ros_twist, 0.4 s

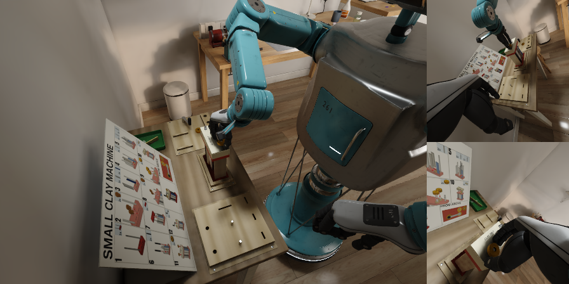R 490 -85 197, 0 0 -100, 18 -98 1, 38, tips 16 20 125, 24 73 126, 7 73 125. L 400 280 253, 0 0 -100, -69 72 0, 35, tips 15 -12 125, 15 -81 126, 7 -43 74. Base. Camera 658 340 667, -22 -65 -72, -94 35 -3

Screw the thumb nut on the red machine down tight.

right_twist: {linear: {x: 0.002, y: -0.001, z: 0.016}, angular: {x: 0.00, y: 0.02, z: 1.71}}
right_gripper: {position: 0.038}
right_thumb: {thumb_x: 0.000, thumb_y: 0.000, thumb_z: 0.000}
right_index: {index_x: 0.000, index_y: 0.000, index_z: 0.000}
right_middle: {middle_x: 0.000, middle_y: 0.000, middle_z: 0.000}
left_twist: {linear: {x: 0.000, y: 0.000, z: 0.000}, angular: {x: 0.00, y: 0.00, z: 0.00}}
left_gripper: {position: 0.036}
left_thumb: {thumb_x: 0.000, thumb_y: 0.000, thumb_z: 0.000}
left_index: {index_x: 0.000, index_y: 0.000, index_z: 0.000}
left_middle: {middle_x: 0.000, middle_y: 0.000, middle_z: 0.000}
cmd_vel: {linear: {x: 0.000, y: 0.000}, angular: {z: 0.000}}
